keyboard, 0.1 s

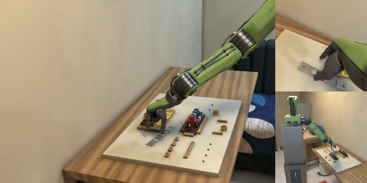R 39 602 1231, -10 99 -5, -81 -5 58, 30, tips 12 17 127, 17 81 129, 6 44 70, -10 41 62. Base. Camera 1491, -2 34 94, 100 5 0

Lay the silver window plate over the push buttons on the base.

> z40 index -1 -1 0
